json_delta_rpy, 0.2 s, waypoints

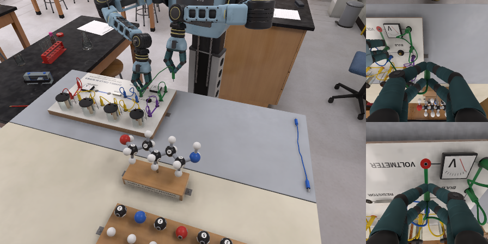R 449 -99 913, 29 9 -95, -21 98 3, 0, tips 19 -3 132, 19 7 133, -19 9 131, -19 -8 131. L 404 62 1048, 30 6 -95, -20 98 0, 0, tips 19 5 130, 19 -6 131, -19 -8 131, -19 9 131. Base. Camera 1154 511 1585, -63 -34 -70, -49 87 2

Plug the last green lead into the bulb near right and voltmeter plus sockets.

{"right": {"position": {"x": -0.7, "y": -0.8, "z": -8.5}, "rotation": {"roll": -0.3, "pitch": 1.1, "yaw": -0.1}, "grip": 0.01, "thumb": {"thumb_x": 0.0, "thumb_y": 14.0, "thumb_z": -7.2}, "index": {"index_x": 0.0, "index_y": -21.5, "index_z": -12.4}, "middle": {"middle_x": 0.0, "middle_y": -19.5, "middle_z": -9.5}, "ring": {"ring_x": 0.0, "ring_y": 19.2, "ring_z": -9.7}}, "left": {"position": {"x": 1.6, "y": -0.1, "z": -0.3}, "rotation": {"roll": -0.2, "pitch": 0.3, "yaw": 0.0}, "thumb": {"thumb_x": 0.0, "thumb_y": -11.2, "thumb_z": -5.7}, "index": {"index_x": 0.0, "index_y": 17.4, "index_z": -9.4}, "middle": {"middle_x": 0.0, "middle_y": 20.8, "middle_z": -11.0}, "ring": {"ring_x": 0.0, "ring_y": -20.2, "ring_z": -10.8}}, "base": {"forward": -0.1, "left": 0.1, "turn_left": 0.0}}
